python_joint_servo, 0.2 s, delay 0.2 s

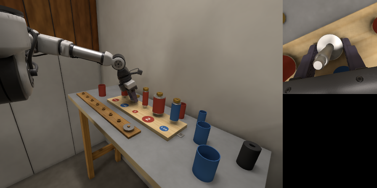R joints -59 101 100 117 94 55 -24, 749 -33 43, 32 -22 -92, -58 -82 0, 44. Torso joints 586. Base. Camera 137 -335 327, 86 36 -35, 40 -92 4
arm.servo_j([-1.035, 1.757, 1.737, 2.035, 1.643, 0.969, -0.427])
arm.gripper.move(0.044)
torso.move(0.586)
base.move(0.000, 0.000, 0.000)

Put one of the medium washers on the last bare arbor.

arm.servo_j([-1.037, 1.754, 1.735, 2.032, 1.634, 0.969, -0.420])
arm.gripper.move(0.059)
